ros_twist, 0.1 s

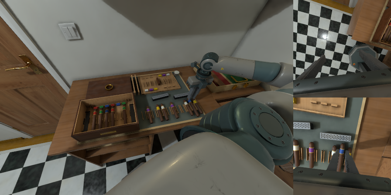R 296 -554 895, 0 0 -100, -42 -91 0, 22. L 483 374 1102, 0 0 -100, 0 -100 0, 128. Base. Head -37 50. Camera 114 -47 1435, 51 -38 -77, -60 -80 0

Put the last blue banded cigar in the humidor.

right_twist: {linear: {x: 0.000, y: 0.001, z: -0.110}, angular: {x: 0.00, y: 0.00, z: 0.00}}
right_gripper: {position: 0.022}
left_twist: {linear: {x: 0.000, y: 0.000, z: 0.000}, angular: {x: 0.00, y: 0.00, z: 0.00}}
left_gripper: {position: 0.128}
cmd_vel: {linear: {x: 0.000, y: 0.000}, angular: {z: 0.00}}
head: {pan: 0.00, tilt: 0.00}
